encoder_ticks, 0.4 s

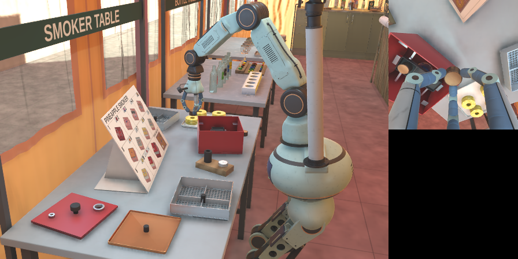R joints 24 23 101 5 47 37, 442 -197 161, 1 0 -100, 45 -89 1, 32, tips 0 -24 146, 21 12 146, -21 12 146. Torso joints 270. Base. Camera 46 1593 785, 20 -91 -37, -97 -22 2
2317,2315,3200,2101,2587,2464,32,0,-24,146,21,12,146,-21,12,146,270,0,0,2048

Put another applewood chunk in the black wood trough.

2400,2232,3360,2121,2521,2478,17,0,-16,143,10,6,141,-10,5,141,270,0,0,2048
